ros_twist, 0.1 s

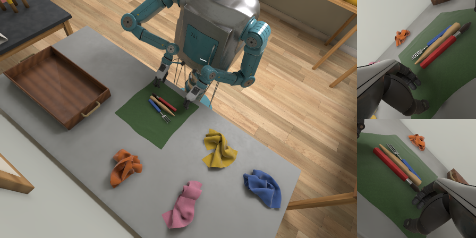R 332 -101 827, 4 0 -100, 100 0 4, 35, tips 15 22 124, 21 72 125, 4 72 125. L 339 120 829, 3 0 -100, -100 1 -3, 35, tips 15 -22 124, 21 -72 126, 4 -72 125. Base. Camera 949 357 1792, -44 -20 -87, -60 79 12

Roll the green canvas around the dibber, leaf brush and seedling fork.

right_twist: {linear: {x: -0.003, y: -0.004, z: -0.006}, angular: {x: 0.00, y: 0.00, z: 0.00}}
right_gripper: {position: 0.036}
right_thumb: {thumb_x: 0.000, thumb_y: 0.000, thumb_z: 0.000}
right_index: {index_x: 0.000, index_y: 0.000, index_z: 0.000}
right_middle: {middle_x: 0.000, middle_y: 0.000, middle_z: 0.000}
left_twist: {linear: {x: 0.000, y: -0.012, z: -0.016}, angular: {x: 0.00, y: 0.00, z: 0.00}}
left_gripper: {position: 0.035}
left_thumb: {thumb_x: 0.000, thumb_y: 0.000, thumb_z: 0.000}
left_index: {index_x: 0.000, index_y: 0.000, index_z: 0.000}
left_middle: {middle_x: 0.000, middle_y: 0.000, middle_z: 0.000}
cmd_vel: {linear: {x: 0.000, y: 0.000}, angular: {z: 0.00}}
